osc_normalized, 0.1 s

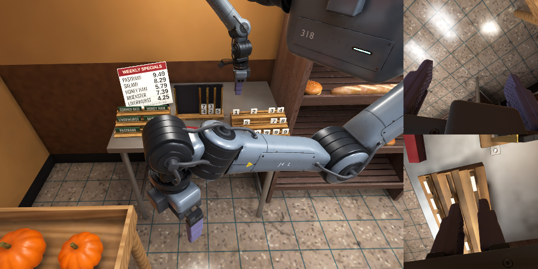R -92 -435 210, 0 0 -100, -63 -77 0, 22. L 568 -3 392, 0 0 -100, 0 -100 0, 94. Base. Camera 696 232 857, -47 -57 -68, -76 65 -2

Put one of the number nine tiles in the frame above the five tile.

[-0.049, 0.123, -0.060, 0.000, 0.000, 0.000, 0.53, 0.000, 0.000, 0.000, 0.000, 0.000, 0.000, -1.00, 0.000, 0.000, 0.000]
